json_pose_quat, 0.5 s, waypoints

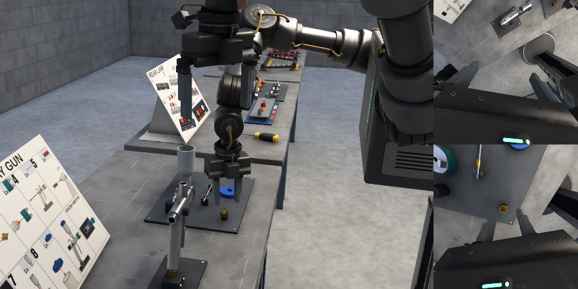R 450 36 62, 0 0 -100, -85 -53 0, 45. L 400 361 408, 0 0 -100, -65 -76 0, 110. Base. Camera 222 1080 624, 22 -91 -36, -97 -25 2
{"right": {"position": [0.450, 0.036, 0.062], "rotation": [0.002, 0.875, -0.485, -0.002], "gripper": 0.045}, "left": {"position": [0.400, 0.361, 0.408], "rotation": [0.001, 0.938, -0.347, 0.000], "gripper": 0.110}, "base": [0.000, 0.000, 0.000]}

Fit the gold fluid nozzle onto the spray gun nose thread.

{"right": {"position": [0.455, 0.036, 0.044], "rotation": [-0.001, 0.878, -0.479, -0.001]}}
